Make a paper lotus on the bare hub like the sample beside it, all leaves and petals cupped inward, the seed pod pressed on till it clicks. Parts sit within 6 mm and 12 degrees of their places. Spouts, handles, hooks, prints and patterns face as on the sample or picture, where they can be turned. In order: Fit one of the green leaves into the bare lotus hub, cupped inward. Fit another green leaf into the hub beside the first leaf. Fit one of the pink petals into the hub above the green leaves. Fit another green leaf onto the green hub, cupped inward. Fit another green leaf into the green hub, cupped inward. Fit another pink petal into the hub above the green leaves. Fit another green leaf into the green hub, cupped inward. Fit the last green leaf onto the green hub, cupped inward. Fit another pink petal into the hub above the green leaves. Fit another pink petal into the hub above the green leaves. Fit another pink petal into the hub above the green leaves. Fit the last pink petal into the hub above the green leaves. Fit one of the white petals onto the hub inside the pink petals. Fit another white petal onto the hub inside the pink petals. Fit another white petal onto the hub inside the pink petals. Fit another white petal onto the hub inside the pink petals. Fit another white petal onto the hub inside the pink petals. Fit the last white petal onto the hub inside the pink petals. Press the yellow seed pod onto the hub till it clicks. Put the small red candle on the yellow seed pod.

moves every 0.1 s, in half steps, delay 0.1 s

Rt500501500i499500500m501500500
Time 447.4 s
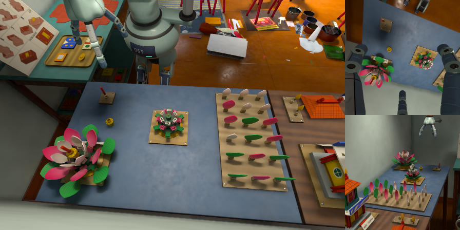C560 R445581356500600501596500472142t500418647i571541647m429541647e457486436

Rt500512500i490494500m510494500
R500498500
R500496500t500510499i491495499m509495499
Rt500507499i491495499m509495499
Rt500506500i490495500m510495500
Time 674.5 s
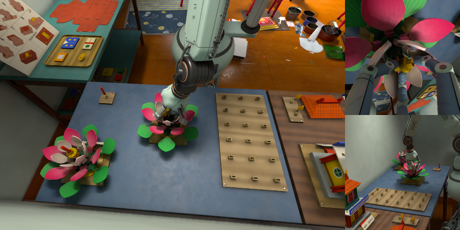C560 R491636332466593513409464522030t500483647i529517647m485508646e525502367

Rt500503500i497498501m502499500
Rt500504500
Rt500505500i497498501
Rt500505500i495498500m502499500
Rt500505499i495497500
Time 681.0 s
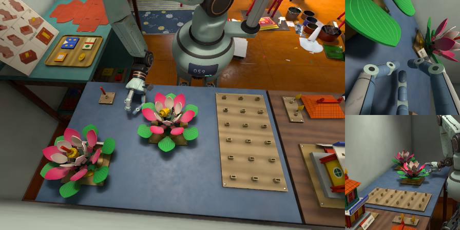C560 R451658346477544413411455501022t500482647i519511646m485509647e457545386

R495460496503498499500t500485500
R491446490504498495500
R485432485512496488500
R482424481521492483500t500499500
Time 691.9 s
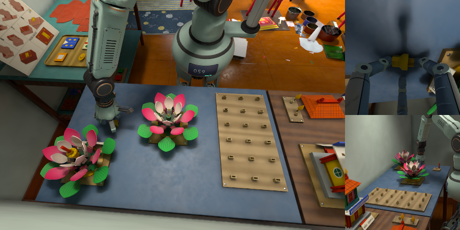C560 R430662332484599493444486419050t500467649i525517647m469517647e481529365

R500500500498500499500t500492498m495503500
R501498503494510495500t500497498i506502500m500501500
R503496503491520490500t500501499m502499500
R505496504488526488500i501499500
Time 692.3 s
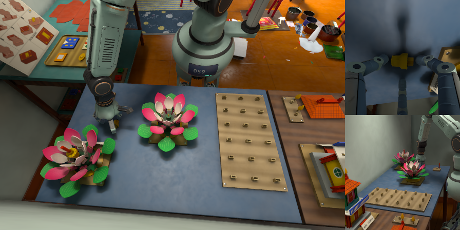C560 R430661332487599491438485423063t500460647i533520647m466520647e481528366

R505496502488526488500t500501500
R504496502488526488500
R503498499488526488500
R503500497488526488500
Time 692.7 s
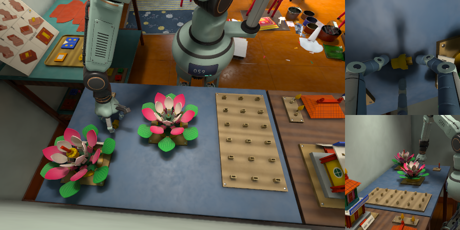C560 R432660332493598484422485439062t500461647i533519647m466519647e479528368

R503500497488526488500
R505502498486526487500t500501500
R505504498488524488500
R503502499492514492500
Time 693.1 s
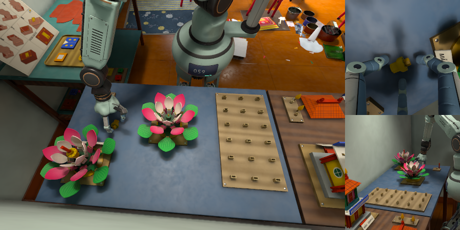C560 R433661332498597476411487457061t500461647i533519647m466519647e477528370

hold
hold
R501502498504500500500t500507500i494497500m506497500
R501504498506500501500t500513500i489494500m511494500
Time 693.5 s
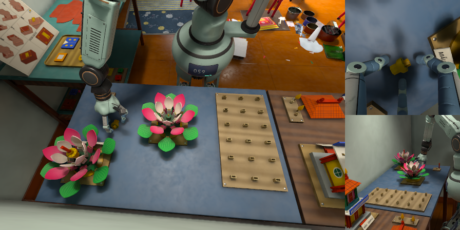C560 R433661331499597476410489458055t500465647i531518647m469518647e477528370

R501506498506500501500t500513500i489494500m511494500
R501506498506500501500t500513500i489494500m511493500
R503506499509500500500t500506500i495497500m509494500
R503504499509500500500t500505500i495497500m505497500
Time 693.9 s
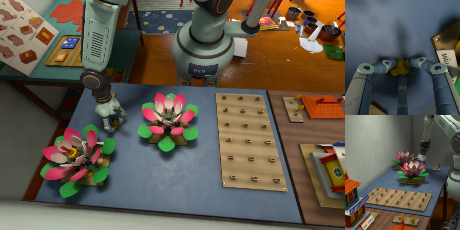C560 R433662331499598481410491458029t500479647i520512647m480511647e477529369

Rt500503499i498498499m502499499
Rt500506497i493496497m505497497
Rt500509496i490494495m509494495
hold
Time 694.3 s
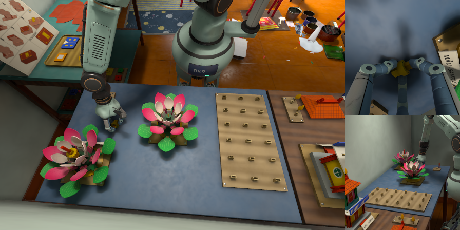C560 R433663331499599483410492458026t500480647i518511646m482511646e477530368

hold
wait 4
Ri491494496m509494496
R500490500t500508496
R500480500m510494495
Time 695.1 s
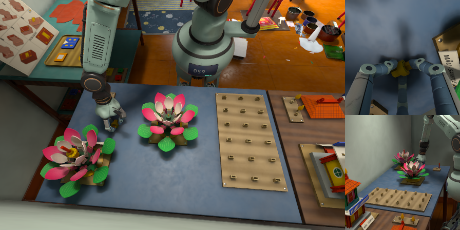C560 R433662331499599483410492458025t500481646i518511646m482510646e478529368

R499474502495498496500t500509496i490493495
R499474502489498491500
R500482504480496487500
R500492504472496483500
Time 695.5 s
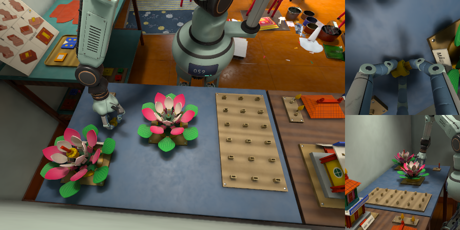C560 R434657331505597475410493457025t500481646i518511646m482511646e477526372

R498496504465496485500
R498496504464498486500
R501498507463500490500
R501500507461500494500
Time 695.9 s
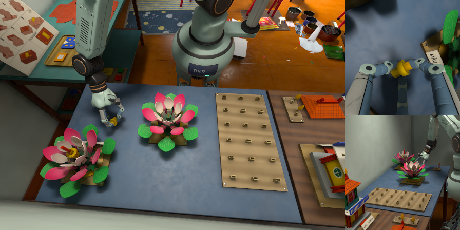C560 R434656332514586451410491458025t500481646i518511646m482511646e470529378

R500500509460500496500
R499498508461502500500
R501498507462504503500
R502498505463506505500
